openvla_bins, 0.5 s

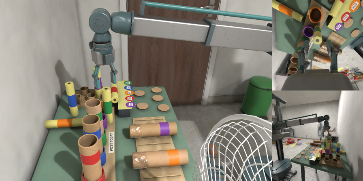R -115 -31 824, 0 86 51, 82 -30 49, 54. Base. Camera 599, 0 -86 -51

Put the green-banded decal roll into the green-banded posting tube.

128 136 133 128 128 128 80 128 128 128
